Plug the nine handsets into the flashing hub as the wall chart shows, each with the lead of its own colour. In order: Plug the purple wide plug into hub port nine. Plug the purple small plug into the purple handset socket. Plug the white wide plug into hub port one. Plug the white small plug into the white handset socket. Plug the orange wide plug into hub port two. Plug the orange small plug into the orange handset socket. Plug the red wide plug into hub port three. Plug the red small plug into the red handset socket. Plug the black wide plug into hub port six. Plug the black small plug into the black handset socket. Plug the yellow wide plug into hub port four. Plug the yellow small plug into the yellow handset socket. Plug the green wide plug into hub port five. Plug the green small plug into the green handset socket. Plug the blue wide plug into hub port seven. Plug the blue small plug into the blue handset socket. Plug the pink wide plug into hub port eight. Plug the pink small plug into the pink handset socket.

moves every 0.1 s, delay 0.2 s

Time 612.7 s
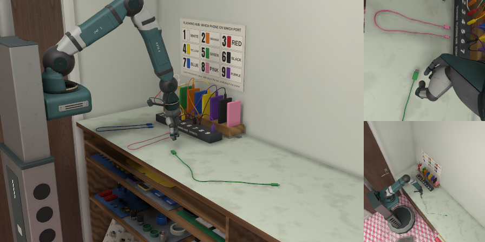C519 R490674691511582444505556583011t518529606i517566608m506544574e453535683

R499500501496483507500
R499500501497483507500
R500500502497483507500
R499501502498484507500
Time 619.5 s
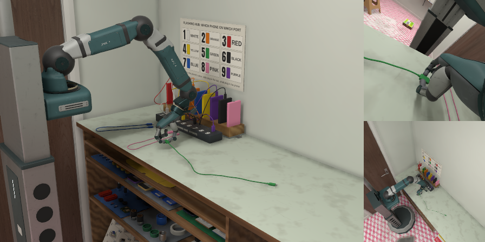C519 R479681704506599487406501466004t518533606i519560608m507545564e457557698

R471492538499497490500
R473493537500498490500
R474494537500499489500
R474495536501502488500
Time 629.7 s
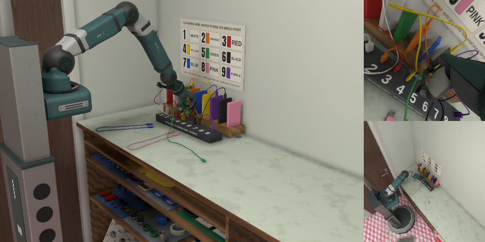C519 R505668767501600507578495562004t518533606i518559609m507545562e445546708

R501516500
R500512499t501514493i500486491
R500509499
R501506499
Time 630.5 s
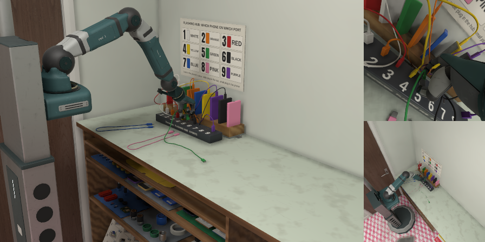C519 R505675767501600507578495562004t518533607i521559609m507545562e447552709

R504502494499500500500
R504502494
hold
hold
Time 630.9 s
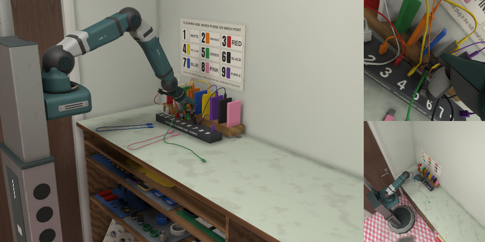C519 R506675765502600506578495562004t518533606i521559609m507545562e447552709

hold
R502504498t501515492i500484490
R502505498500500500500t501517491i500483489
R502506498i501483489
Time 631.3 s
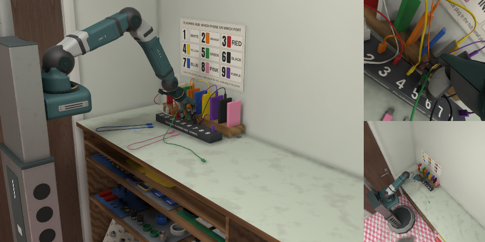C519 R507675765502600506578495562004t518533606i521559609m507545562e448552708

R502507498
R502508498
R502508498
R501508498
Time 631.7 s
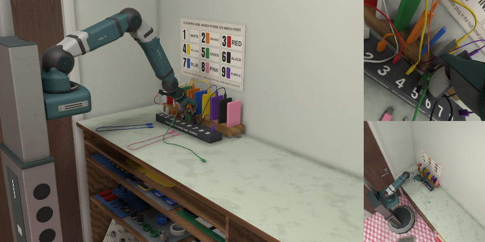C519 R507676764502600506579495562005t518533607i518559609m507545562e448552708

R501509499
R501509499
R501508499
R501506498
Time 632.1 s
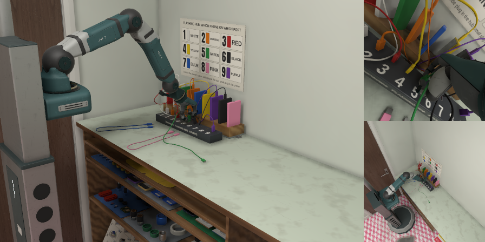C519 R507677764502600506579494562005t518532607i518559608m507545562e448553708

R501505498500500500500
R501505498
R501505498
R501506499
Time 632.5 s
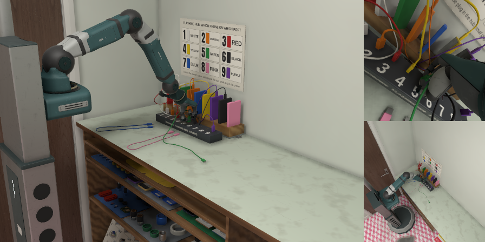C519 R508678764503600506579494562005t518532607i518559608m507545562e449554708

R500507500
hold
R500507500
hold
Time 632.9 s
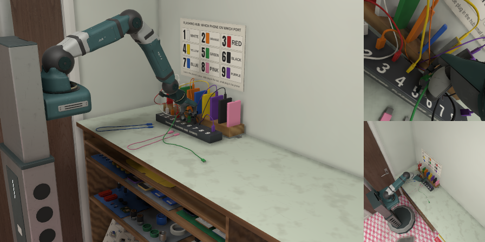C519 R508678764503600506579494562005t518532607i518559608m507545562e449554708

hold
R500503500
R500500500
Rt501513493i503488492m500499503
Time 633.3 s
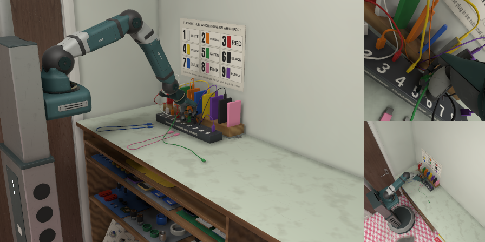C519 R507678764503600506579494562005t518532607i518559608m507545562e449554709

R501500500t500505497i501497497m500499506
Rt499498500i499504499m500498509
Rt499497500i498506500m500500506
Ri498506500m500500506
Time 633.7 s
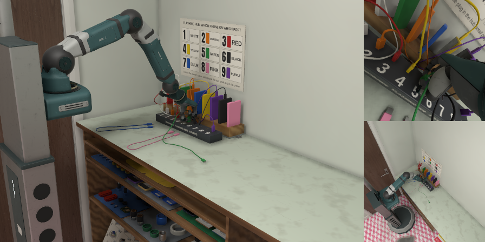C519 R508678764502600506579495562004t519533607i520559608m507544566e449554708

R500500500t499498500i499503500
Ri499500500
R500498499i500499500
R502492496499500500500t500501500
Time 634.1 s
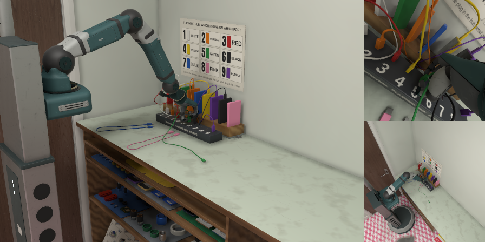C519 R508678764502600506579495562010t517529607i518565608m507544574e449554708

R503484493
R503474493
R501467491499500499500
R502466480499502500500
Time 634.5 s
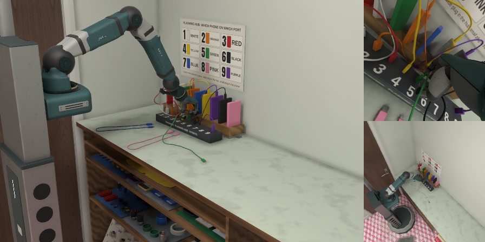C519 R508673762503600505579495562009t517530607i518564608m507544574e448551707

R503470468499504500500
R505480457499506500500
R506490450499507500500
R507495447499508500500
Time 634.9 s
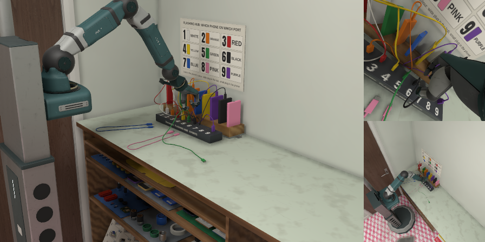C519 R509659752504600504581495559009t517530607i518564608m507544574e445538701

R508496446498508500500
R508496445498508500500
R508496445499509500500
R507499445499509500500
